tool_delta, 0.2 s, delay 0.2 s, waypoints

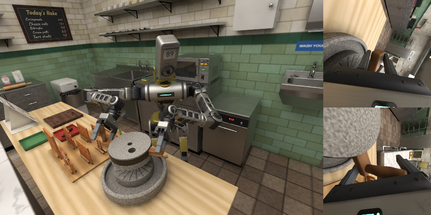R -311 429 589, -26 57 -78, -19 -82 -54, 105. L -44 453 520, -29 48 -83, -16 -88 -45, 36. Base. Camera 1482, -3 43 90, 100 8 0

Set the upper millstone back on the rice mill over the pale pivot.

R500475512498497501490 L500473509500497500490 B500500500
